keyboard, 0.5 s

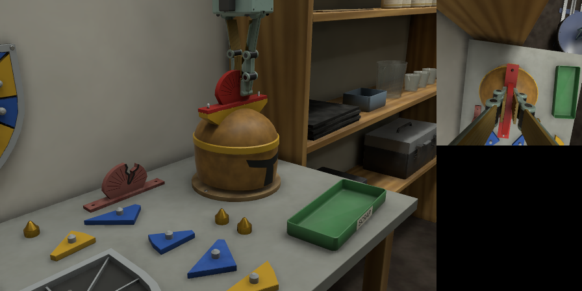R 54 177 983, -1 100 0, 71 0 -70, 10. Camera 420, -1 32 95, 100 3 0

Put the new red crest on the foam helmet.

> z31
